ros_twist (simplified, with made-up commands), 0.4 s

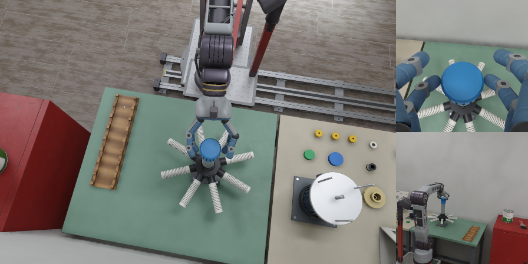R 783 47 1088, 81 9 -58, 12 -99 1, 80, tips 18 -48 146, 18 48 147, -18 38 147, -18 -38 147. Base. Camera 963 46 1804, -30 -5 -95, -17 99 0

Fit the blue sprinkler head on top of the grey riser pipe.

twist: {linear: {x: -0.030, y: -0.004, z: 0.018}, angular: {x: 0.00, y: 0.00, z: 0.00}}
gripper: {position: 0.106}
thumb: {thumb_x: 0.000, thumb_y: -0.022, thumb_z: 0.000}
index: {index_x: 0.000, index_y: 0.024, index_z: -0.001}
middle: {middle_x: 0.000, middle_y: 0.036, middle_z: -0.001}
ring: {ring_x: 0.000, ring_y: -0.036, ring_z: -0.001}
cmd_vel: {linear: {x: 0.000, y: 0.000}, angular: {z: 0.000}}
